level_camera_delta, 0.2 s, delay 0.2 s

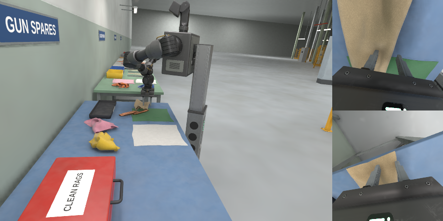R -133 526 1831, 0 100 0, 100 0 2, 41. L -127 519 1688, 0 100 0, 100 0 2, 50. Base. Camera 1351, 2 32 95, 100 -7 0

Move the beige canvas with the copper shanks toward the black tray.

R501504500 L499506501 B500500500
